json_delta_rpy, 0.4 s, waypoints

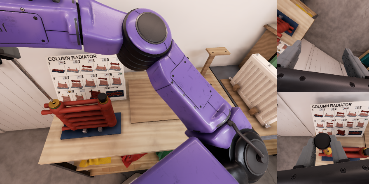R 539 94 497, 66 -20 -72, -29 -96 0, 35. L 469 371 460, 0 0 -100, 0 100 0, 94. Base. Head -33 52. Camera 114 -42 696, 52 -34 -79, -54 -84 0

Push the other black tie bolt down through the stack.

{"right": {"position": {"x": -0.2, "y": 1.9, "z": -151.8}, "rotation": {"roll": -0.7, "pitch": -0.4, "yaw": 0.0}, "grip": 0.25}, "left": {"position": {"x": -0.3, "y": 1.0, "z": -0.2}, "rotation": {"roll": -0.1, "pitch": 0.0, "yaw": 0.0}}, "base": {"forward": 0.1, "left": 0.1, "turn_left": 0.0}, "head": {"pan": 0.1, "tilt": 0.0}}
